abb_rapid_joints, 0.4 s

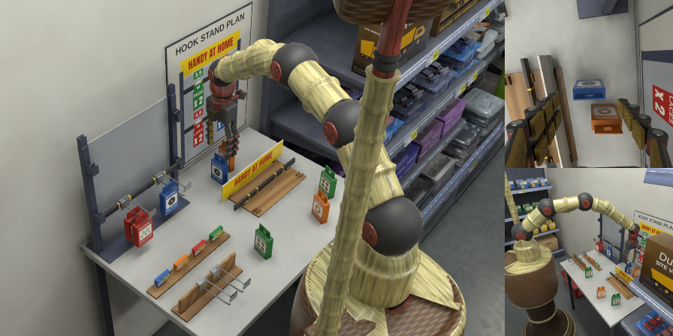R joints 3 52 22 54 0 52 -107, 791 -39 148, 0 0 -100, 97 23 0, 80. Torso joints 304. Camera -554 788 1447, 61 -44 -66, -54 -84 6
MoveAbsJ [3.0,52.5,21.8,53.6,0.2,52.0,-106.7], vmax, fine, tool0;
g_MoveTo 80.0;
Set_torso [303.9];

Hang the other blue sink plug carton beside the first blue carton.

MoveAbsJ [3.0,57.3,22.2,51.1,0.2,49.3,-106.7], vmax, fine, tool0;
g_MoveTo 70.1;
